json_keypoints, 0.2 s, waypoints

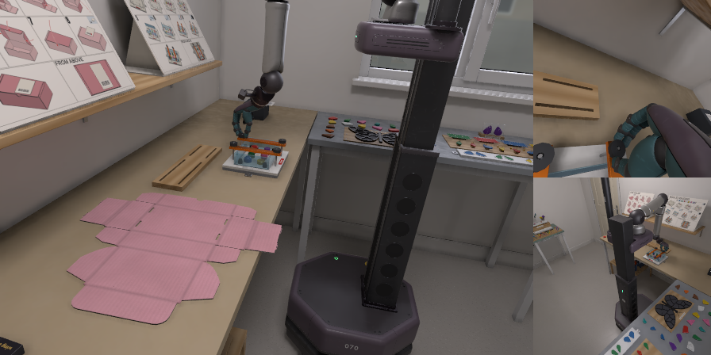R 507 5 864, 0 0 -100, 83 -56 0, 17, tips 11 30 124, 22 63 125, 7 62 125, -10 43 56, -22 42 51. Base. Camera 188 1274 1294, 15 -90 -42, -98 -20 7
{"arm": {"points": [506.3, 4.5, 984.4, 491.2, 15.1, 864.3, 522.1, -5.5, 864.4], "thumb": [11.2, 30.2, 124.0], "index": [22.3, 63.3, 125.5], "middle": [6.7, 61.6, 124.6], "ring": [-9.9, 43.1, 56.1], "little": [-21.8, 41.7, 51.1]}, "base": [0.0, 0.0, 0.000]}

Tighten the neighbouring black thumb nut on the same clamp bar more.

{"arm": {"points": [506.8, 6.1, 984.7, 498.7, 13.8, 864.7, 515.3, -1.2, 864.7], "thumb": [28.2, 67.3, 107.0], "index": [19.9, 41.8, 116.5], "middle": [5.5, 46.1, 116.6], "ring": [-10.1, 43.4, 56.0], "little": [-21.1, 40.8, 51.9]}, "base": [0.1, -0.1, 0.000]}
